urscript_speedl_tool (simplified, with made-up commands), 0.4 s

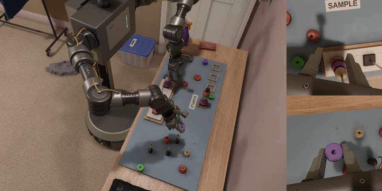R 195 1088 596, 52 85 -10, -19 0 -98, 32. L 207 1084 942, 18 97 -15, -65 0 -76, 46. Camera 1236, 0 81 59, 100 0 0

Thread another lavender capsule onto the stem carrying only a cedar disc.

right: speedl(in_tool([-0.104, -0.131, -0.172, 0.29, -0.01, -0.48]), a=5)
right: rq_move(192)
left: speedl(in_tool([0.068, -0.198, 0.077, 0.04, 0.25, -0.08]), a=5)
left: rq_move(120)
